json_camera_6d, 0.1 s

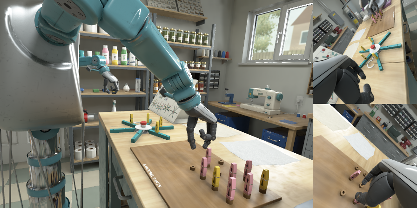R 130 123 555, -9 98 18, 95 3 31, 13, tips 15 28 124, 15 67 126, 6 44 74. L -270 -57 1101, -5 98 18, -93 -12 35, 6, tips 17 -31 107, 18 -62 108, 6 -44 74. Base. Camera 316, 5 -98 -19
{"right": {"position": [0.130, 0.123, 0.555], "rotation": [-0.299, -0.194, 0.934, 0.950, 0.028, 0.310], "gripper": 0.013, "thumb": [0.015, 0.028, 0.124], "index": [0.015, 0.067, 0.126], "middle": [0.006, 0.044, 0.074]}, "left": {"position": [-0.270, -0.057, 1.101], "rotation": [-0.369, 0.152, -0.917, -0.928, -0.117, 0.354], "gripper": 0.006, "thumb": [0.017, -0.031, 0.107], "index": [0.018, -0.062, 0.108], "middle": [0.006, -0.044, 0.074]}, "base": [0.000, 0.000, 0.000]}

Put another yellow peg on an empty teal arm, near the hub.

{"right": {"position": [0.150, 0.135, 0.504], "rotation": [-0.357, -0.193, 0.914, 0.930, 0.016, 0.367], "gripper": 0.013, "thumb": [0.015, 0.028, 0.124], "index": [0.015, 0.066, 0.126], "middle": [0.007, 0.044, 0.073]}, "left": {"position": [-0.270, -0.057, 1.101], "rotation": [-0.369, 0.152, -0.917, -0.928, -0.118, 0.354], "gripper": 0.007, "thumb": [0.017, -0.031, 0.107], "index": [0.018, -0.062, 0.108], "middle": [0.006, -0.044, 0.074]}, "base": [0.000, 0.000, 0.000]}
